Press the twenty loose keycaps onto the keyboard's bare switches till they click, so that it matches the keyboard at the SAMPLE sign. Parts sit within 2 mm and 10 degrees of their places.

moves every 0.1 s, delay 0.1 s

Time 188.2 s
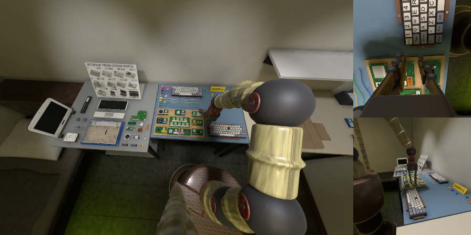C563 R556711348501600500492500400026e552557288

R449498535500501501500
R449498536500502501500
R449499536
R449499536501501501500
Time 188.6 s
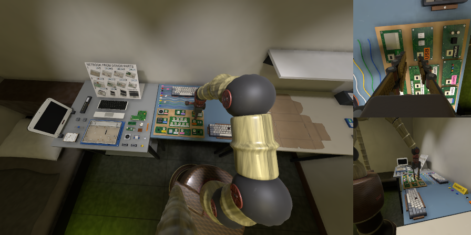C563 R534710364501600499490499401026e541563297

R449498535501501501500
R448497535501501501500
R449498535501501501500
R450499535501501501500
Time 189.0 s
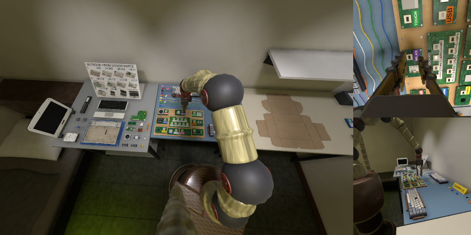C563 R512710379501600499489499401026e530572305

R451499535501501501500
R452498534501501501500
R455499531501501501500
R460500527501501501500
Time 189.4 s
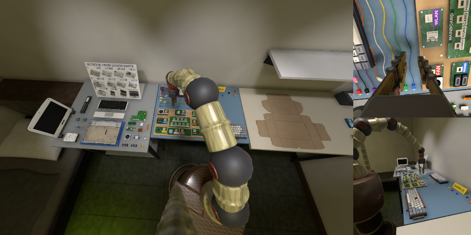C564 R491710394501600499487499401026e520584313

R469504521501501501500
R476508516501501501500
R485513510501501501500
R491516506501501501500
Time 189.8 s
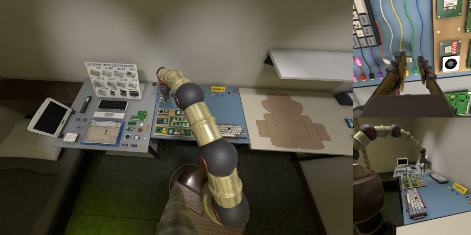C564 R478714403501600499486499401026e514595318

R496514502
R498509500
R500503499
hold
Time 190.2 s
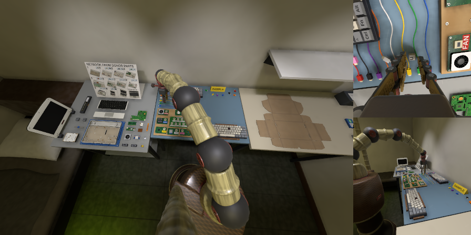C564 R476720404500600499485499401026e513600319

hold
hold
R501501498
R500504498
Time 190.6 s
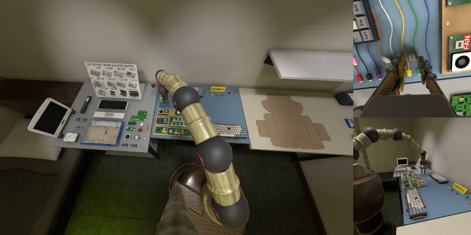C564 R476720405500600500485500401026e513600319

R500507498
R500507499501500500485
R501504498
R501501498
